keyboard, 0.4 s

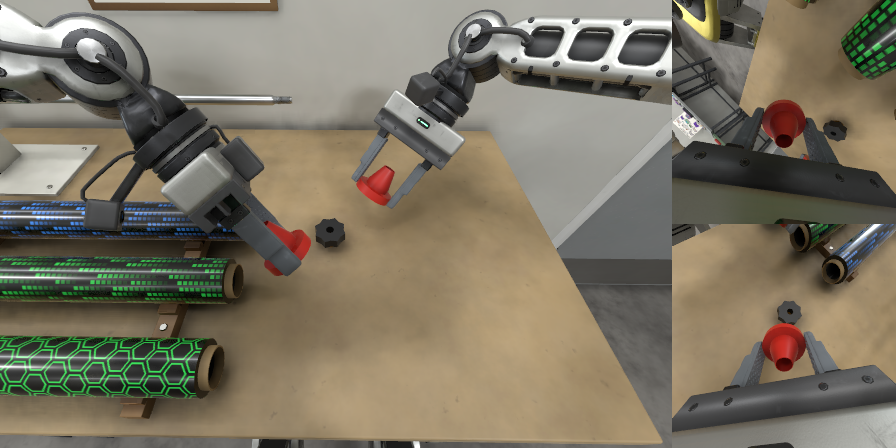R 61 302 317, -54 78 -31, -78 -32 54, 55. L -58 261 179, 59 77 -27, -27 49 83, 55. Base. Head 0 51. Camera 388, 0 78 63, 100 0 0

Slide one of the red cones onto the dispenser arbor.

R> a14 r8 w28 k10 e10 j9 x10 L> d1 r22 w24 k8 q8 l11 x10
